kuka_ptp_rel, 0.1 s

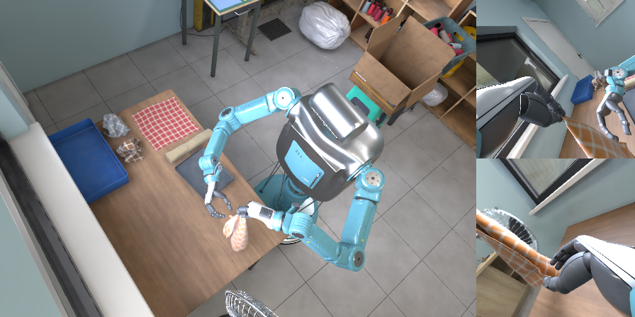R joints 45 33 -40 93 91 -41 44, 547 -39 171, -22 94 -25, 96 18 -20, 28, tips 15 25 124, 21 68 125, 4 68 125. L joints 81 34 -44 103 79 -60 1, 563 45 373, 27 -42 -87, -46 74 -50, 0, tips 9 -40 124, 21 -42 122, 9 -52 128. Torso joints 256. Base. Camera 948 261 1505, -39 -31 -87, -78 61 13

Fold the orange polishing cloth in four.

R: PTP_REL {A1 0.02, A2 -0.55, A3 -0.47, A4 0.08, A5 -0.97, A6 0.43, A7 0.70}
R: GRIP(27.6)
L: GRIP(0.2)
